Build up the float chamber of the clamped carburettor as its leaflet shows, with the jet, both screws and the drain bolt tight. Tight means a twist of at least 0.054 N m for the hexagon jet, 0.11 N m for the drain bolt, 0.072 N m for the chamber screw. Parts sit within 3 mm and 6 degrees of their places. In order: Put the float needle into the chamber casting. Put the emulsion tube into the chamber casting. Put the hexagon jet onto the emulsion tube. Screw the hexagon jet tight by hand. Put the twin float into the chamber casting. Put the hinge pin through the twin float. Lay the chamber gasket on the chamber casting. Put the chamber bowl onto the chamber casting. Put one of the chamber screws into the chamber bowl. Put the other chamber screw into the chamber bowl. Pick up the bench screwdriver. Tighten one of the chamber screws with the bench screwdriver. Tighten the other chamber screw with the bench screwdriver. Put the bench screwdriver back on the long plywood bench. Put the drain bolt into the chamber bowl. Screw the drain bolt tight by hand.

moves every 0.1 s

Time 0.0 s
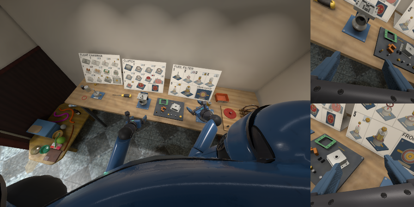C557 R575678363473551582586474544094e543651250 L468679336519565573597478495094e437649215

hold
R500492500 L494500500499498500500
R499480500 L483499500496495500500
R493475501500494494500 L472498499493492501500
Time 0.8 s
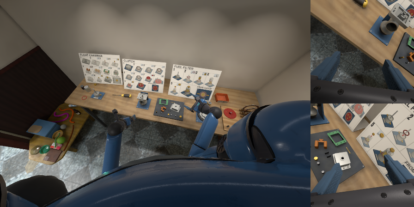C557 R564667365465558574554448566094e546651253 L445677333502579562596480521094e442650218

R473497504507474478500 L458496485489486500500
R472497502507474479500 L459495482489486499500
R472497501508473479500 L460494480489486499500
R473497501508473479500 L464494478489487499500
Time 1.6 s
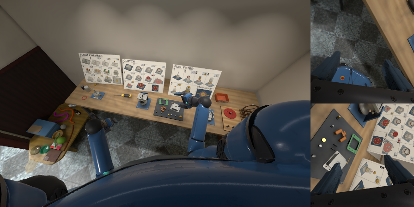C557 R540664366451568554456427552094e549651260 L417673317489593536581487557094e445651225

R475496497511472482500 L495498496
R475495496511472483500
R475496495511472484500 L500500500
R475496495511472484500
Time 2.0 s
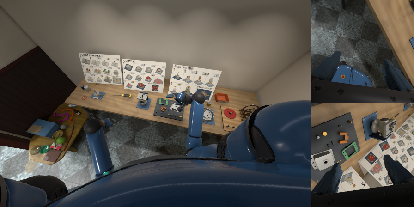C557 R529663364448573544423437513094e549651264 L416673316489593535581487558094e445651226

R476496494511471484500
R476496493512471485500
R476495493512471486500
R477495492512470487500
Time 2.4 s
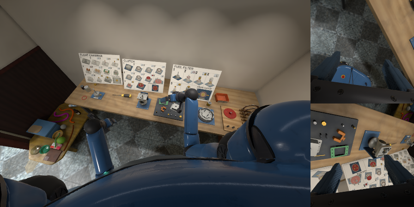C557 R518661361448578535415459467094e548650268 L416673316489593535581487558094e445651226

R477495491512470487493
R477495491512470487500
R477494491512470488475
R478495490512470489500
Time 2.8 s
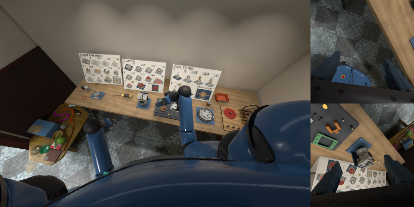C557 R508659357450582526435484426094e546650272 L416673316489593535581487558094e445651226

R479494489512469489460
R480494488512469489460
R480495488512471490460
R483495490511475493460
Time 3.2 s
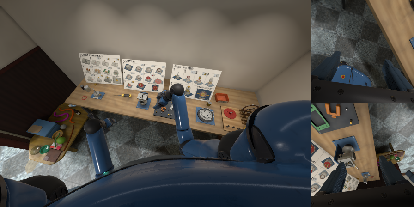C557 R499656352453586519474507404066e543649275 L416673316489593535581487558094e445651226

R487496493509480495460
R492497496505488497471
R497498498502495499500
hold
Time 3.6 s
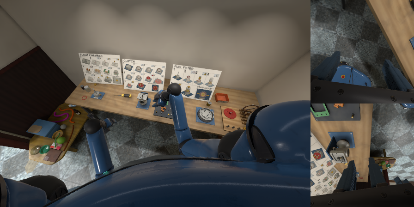C557 R496655351453587518490515402030e542649276 L416673316489593535581487558094e445651226

hold
B501501498
B504506489
B511514473
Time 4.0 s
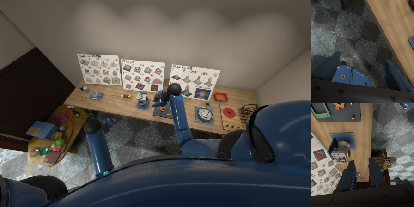C557 R496655351453586518490515402030e541649277 L416673316489593535581488558094e445651225

B518523457
L497502502500500500500 B524529445
L496502503 B526532439
B526531439
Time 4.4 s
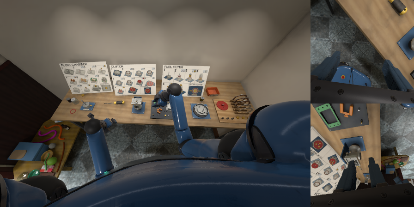C557 R496655351453587518490515402030e544649276 L417673316489593536581487558094e448651223

B523527446
B518521458
B510512474
R503499498
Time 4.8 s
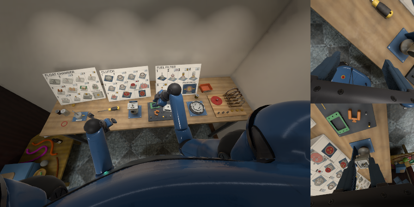C557 R496656350453587518490514402030e543649275 L417674316489593535581488558094e446651224

hold
hold
hold
hold
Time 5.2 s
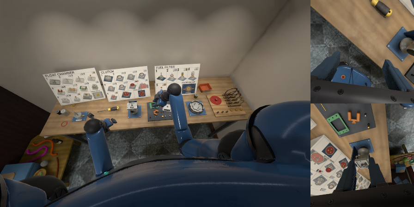C557 R496655351453586518489515402030e541649277 L416673316489593536581488558094e444651226

hold
hold
hold
hold
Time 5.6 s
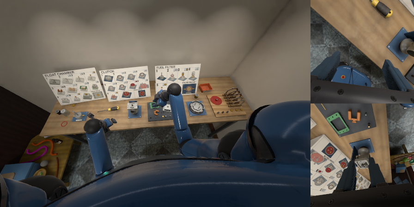C557 R496656351453587518490515402030e542649276 L416673316489593535581488558094e445651225

hold
R500511499498500499497
R499525499497500498493
R499537499496500498500
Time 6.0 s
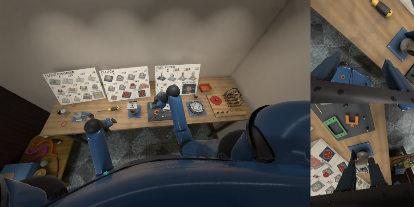C557 R496663350455588515490512401029e542649275 L416673316489593536581488558094e445651226

R500544499495500498488
R501548498495500497500
R501549498495500497500
R500547498496500498500
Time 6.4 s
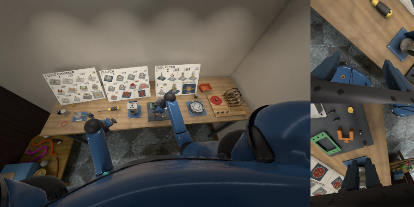C557 R496684350458590508490504401018e543650271 L416673316489593536581488558094e445651226

R500542498496500498500
R500532499497500498500
R500521500498500498500
R501510499
